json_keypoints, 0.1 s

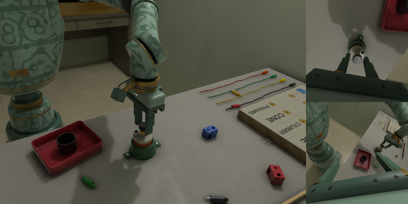R 435 -84 294, -19 72 -66, 72 56 41, 110. L 600 255 97, -1 1 -100, -100 -7 1, 40. Base. Camera 1016 7 484, -70 46 -54, 52 85 5
{"right": {"points": [458.2, -170.8, 373.5, 388.4, -120.3, 267.6, 482.3, -47.4, 320.3]}, "left": {"points": [601.5, 253.5, 216.5, 570.4, 252.6, 96.7, 630.6, 256.7, 96.3]}, "base": [0.0, 0.0, 0.000]}

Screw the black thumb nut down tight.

{"right": {"points": [458.0, -170.6, 373.4, 388.3, -120.1, 267.4, 482.2, -47.2, 320.2]}, "left": {"points": [601.1, 253.7, 215.7, 574.5, 239.5, 95.8, 625.9, 270.9, 95.7]}, "base": [-0.1, -0.1, 0.000]}
